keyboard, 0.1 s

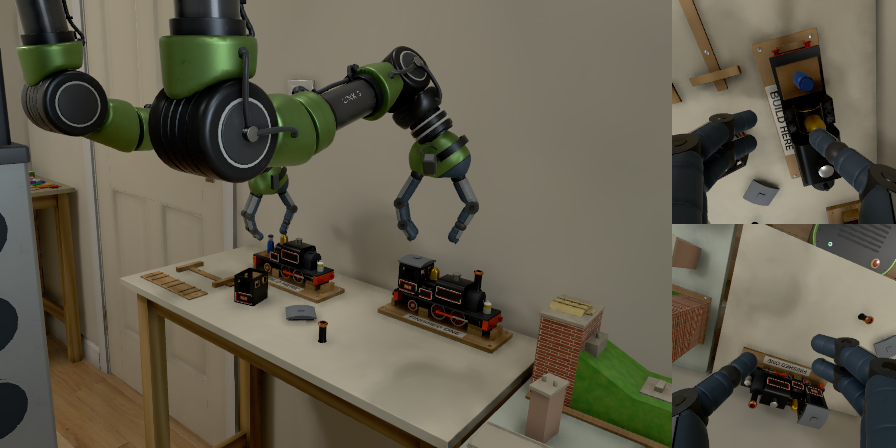R 159 216 810, 0 100 0, -96 0 27, 46, tips 0 -32 145, 12 31 147, -12 31 147. L -135 328 1181, 4 100 3, 86 -6 50, 45, tips 0 31 145, 12 -31 147, -12 -31 146. Base. Camera 452, 1 25 97, 100 -4 0

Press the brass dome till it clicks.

R> x1 L> d1 r5 w1 z9
